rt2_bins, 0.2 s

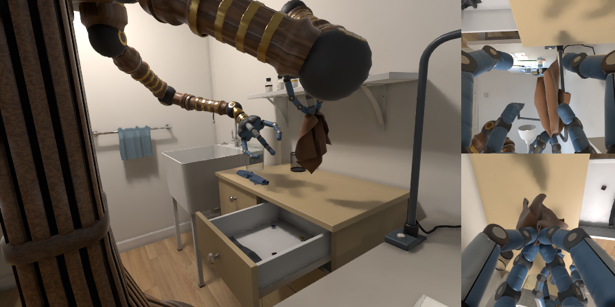R 628 -232 486, 26 0 -97, -66 73 -18, 10, tips 0 -15 179, 12 0 179, -1 15 179, -11 1 179. L 602 -24 336, 3 -82 -57, 74 40 -54, 94, tips 0 56 179, 57 0 179, 0 -57 179, -57 0 179. Base. Camera 0 -781 494, 48 86 -18, 86 -50 -7

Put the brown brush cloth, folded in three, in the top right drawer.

0 127 128 128 131 128 117 255 128 128 128 128 128 128 128 128 128 128 128 128 126 126 128 125 129 133 160 128 123 128 123 128 128 128 132 128 133 128 128 128 128 128
